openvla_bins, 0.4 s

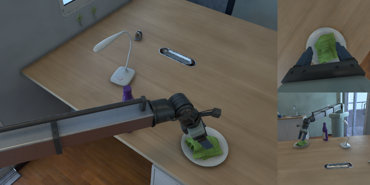R 243 159 944, 52 53 67, 12 73 -67, 77. Camera 1525, 0 -68 -74

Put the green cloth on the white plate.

114 93 87 128 128 128 254
